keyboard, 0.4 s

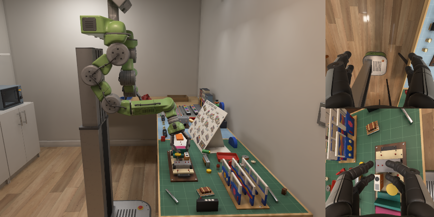R 108 484 1063, 31 85 -43, -95 32 -5, 26, tips 18 -21 146, 18 21 146, -18 21 146, -18 -21 147. L -262 402 1875, 0 100 -1, 100 0 5, 126, tips 18 74 147, 18 -74 147, -18 -74 147, -18 74 147. Base. Camera 1407, 0 24 97, 100 0 0

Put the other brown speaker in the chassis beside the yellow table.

R> d74 r14 s50 i5 q5 j6 z2 L> d1
